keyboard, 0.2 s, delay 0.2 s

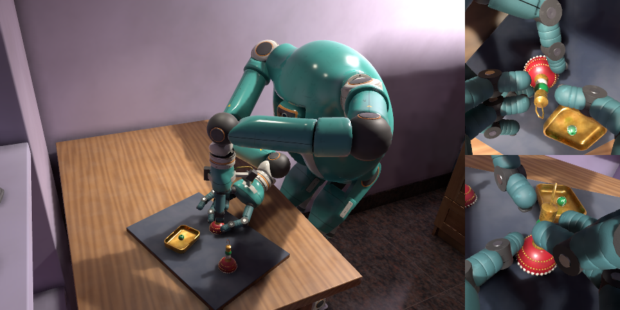R -13 627 770, -68 33 -66, -73 -22 64, 47, tips 0 -26 145, 12 57 147, -12 19 147. L -7 601 766, 0 100 0, -3 0 -100, 19, tips 0 19 130, 12 -17 131, -12 -18 131. Base. Camera 663, 2 49 87, 100 -4 0

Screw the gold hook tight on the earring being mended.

R> x16 L> a1 w2 q22 x1
